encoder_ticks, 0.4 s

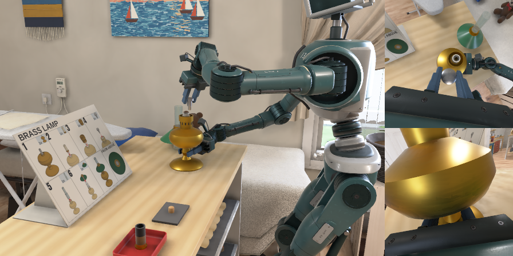R joints 31 22 -51 71 -54 27 -94, 556 8 58, 46 87 -17, 88 -47 0, 38. L joints 88 34 -77 103 -103 75 29, 524 55 287, 38 -32 -87, -64 -77 0, 30. Torso joints 415. Base. Camera 117 1373 566, 28 -92 -27, -96 -29 0
2401,2293,1472,2854,1433,2355,984,38,3052,2437,1168,3216,874,2906,2379,30,415,0,0,2048

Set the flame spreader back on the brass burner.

2401,2293,1472,2854,1433,2355,984,28,3042,2320,1148,3095,835,2880,2376,25,415,0,0,2048
